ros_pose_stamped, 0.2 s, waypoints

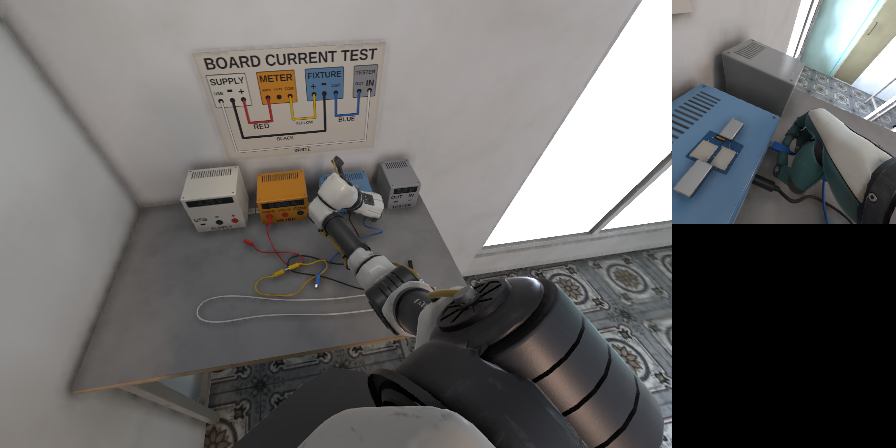R 468 -526 29, 29 -17 -94, -50 -86 0, 2, tips 18 34 106, 18 57 108, 7 45 63, -10 43 56, -22 42 52. Base. Head -40 49. Camera 51 -54 685, 50 -42 -75, -64 -77 0
pose: {position: {x: 0.4685, y: -0.5258, z: 0.0292}, orientation: {x: 0.952, y: -0.257, z: 0.163, w: 0.045}}
gripper: {position: 0.0018}
thumb: {thumb_x: 0.0181, thumb_y: 0.0341, thumb_z: 0.1063}
index: {index_x: 0.0184, index_y: 0.0571, index_z: 0.1079}
middle: {middle_x: 0.0068, middle_y: 0.0447, middle_z: 0.0632}
ring: {ring_x: -0.0103, ring_y: 0.0432, ring_z: 0.0565}
little: {little_x: -0.0219, little_y: 0.0417, little_z: 0.0515}
base: {forward: 0.0000, left: 0.0000, turn_left: 0.000}
head: {pan: -0.699, tilt: 0.848}

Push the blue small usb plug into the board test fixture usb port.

pose: {position: {x: 0.4737, y: -0.5286, z: 0.0295}, orientation: {x: 0.952, y: -0.257, z: 0.164, w: 0.044}}
gripper: {position: 0.0003}
thumb: {thumb_x: 0.0210, thumb_y: 0.0549, thumb_z: 0.0942}
index: {index_x: 0.0232, index_y: 0.0383, index_z: 0.0950}
middle: {middle_x: 0.0068, middle_y: 0.0447, middle_z: 0.0625}
ring: {ring_x: -0.0103, ring_y: 0.0432, ring_z: 0.0556}
little: {little_x: -0.0212, little_y: 0.0417, little_z: 0.0515}
